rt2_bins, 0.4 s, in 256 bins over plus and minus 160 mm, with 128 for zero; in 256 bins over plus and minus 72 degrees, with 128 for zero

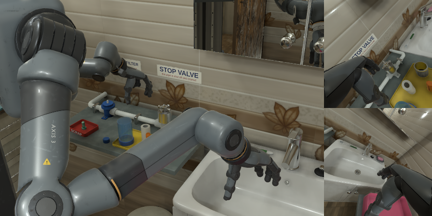R 389 -425 216, 0 1 -100, 100 0 0, 96, tips 17 -13 122, 29 106 123, 6 107 125, -18 107 121. L 474 213 169, 1 0 -100, -100 -8 -1, 73, tips 17 -2 124, 28 -91 125, 6 -91 125, -13 -40 67. Base. Camera -158 -917 819, 48 74 -48, 82 -57 -5

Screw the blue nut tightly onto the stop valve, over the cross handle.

0 128 128 128 128 128 128 0 128 128 128 128 128 128 128 128 128 128 128 128 68 148 102 128 128 156 61 128 128 128 128 128 128 128 128 128 128 128 128 128 128 128
